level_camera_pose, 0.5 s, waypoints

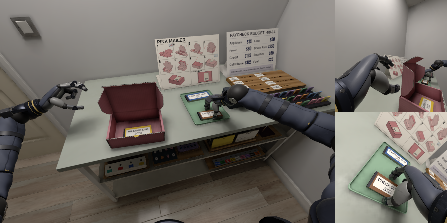R 223 503 505, 0 100 0, -20 0 98, 65, tips 15 7 125, 23 87 125, 6 87 126, -10 40 66, -22 39 60. L -347 349 432, 92 36 14, -16 68 -71, 59, tips 15 -10 125, 24 -84 126, 6 -84 125, -10 -40 66, -22 -39 60. Base. Head -12 45. Camera 1330, 0 70 71, 100 0 0
R556626376500600500480500598065t500500500i500500500m500500500r500500500l500500500 L413587358592536514484568429059t500500500i500500500m500500500r500500500l500500500 B500500500 E500500

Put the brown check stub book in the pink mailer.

R555626379500600500480500598065
